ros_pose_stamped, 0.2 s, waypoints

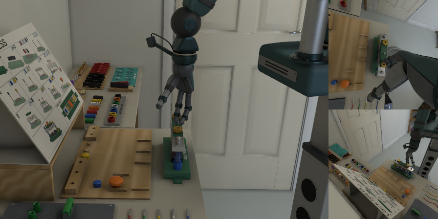R 74 474 180, -36 48 -80, 48 -64 -60, 96, tips 15 -12 123, 23 104 125, 5 106 125. Base. Camera -807 759 558, 89 -27 -37, -28 -96 3
pose: {position: {x: 0.0737, y: 0.4738, z: 0.1800}, orientation: {x: -0.899, y: -0.303, z: 0.102, w: 0.300}}
gripper: {position: 0.0960}
thumb: {thumb_x: 0.0151, thumb_y: -0.0124, thumb_z: 0.1229}
index: {index_x: 0.0234, index_y: 0.1042, index_z: 0.1248}
middle: {middle_x: 0.0052, middle_y: 0.1057, middle_z: 0.1251}
base: {forward: 0.0000, left: 0.0000, turn_left: 0.000}

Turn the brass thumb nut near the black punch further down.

pose: {position: {x: 0.0690, y: 0.4553, z: 0.1807}, orientation: {x: -0.795, y: -0.517, z: 0.173, w: 0.266}}
index: {index_x: 0.0231, index_y: 0.1057, index_z: 0.1246}
middle: {middle_x: 0.0048, middle_y: 0.1053, middle_z: 0.1251}
base: {forward: 0.0001, left: 0.0000, turn_left: 0.000}
